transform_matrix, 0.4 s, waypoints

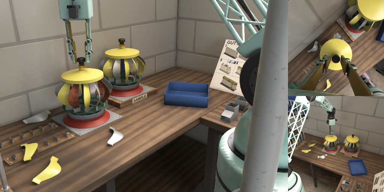R 856 -40 1070, 0 0 -100, -75 -67 0, 43. Base. Camera -147 624 1371, 64 -67 -38, -73 -69 -1
matrix: 0.667 -0.745 -0.001 0.856 -0.745 -0.667 0.005 -0.040 -0.004 -0.003 -1.000 1.070; gripper: 0.043
base: 0.000 0.000 0.000

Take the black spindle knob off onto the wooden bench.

matrix: 0.047 -0.999 0.002 0.856 -0.999 -0.047 0.004 -0.040 -0.004 -0.003 -1.000 1.070
